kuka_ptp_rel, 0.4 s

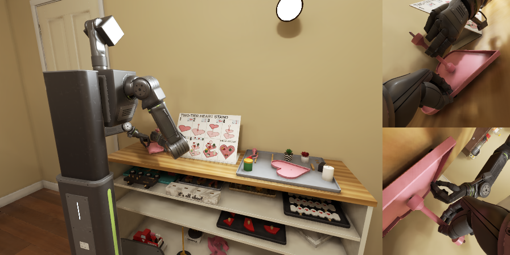R joints 7 25 -41 96 -40 8 -25, 515 -23 103, 98 18 -3, -17 98 1, 7, tips 13 30 105, 20 49 106, 6 50 105, -9 36 47, -19 35 42. L joints 17 24 -35 94 47 -48 -27, 502 64 24, 15 -13 -98, -58 79 -20, 0, tips 13 -34 104, 21 -44 105, 5 -44 104, -8 -35 48, -18 -35 43. Torso joints 771. Base. Camera -690 -647 463, 93 29 -22, 29 -96 -2

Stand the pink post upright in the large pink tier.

R: PTP_REL {A1 -0.09, A2 -0.12, A3 0.12, A4 -0.17, A5 -0.02, A6 0.18, A7 -0.12}
R: GRIP(11.7)
R: SET_thumb({thumb_x -1.0, thumb_y -16.4, thumb_z 5.0})
R: SET_index({index_x 1.0, index_y 10.3, index_z 2.0})
R: SET_middle({middle_x 0.6, middle_y 8.2, middle_z 2.5})
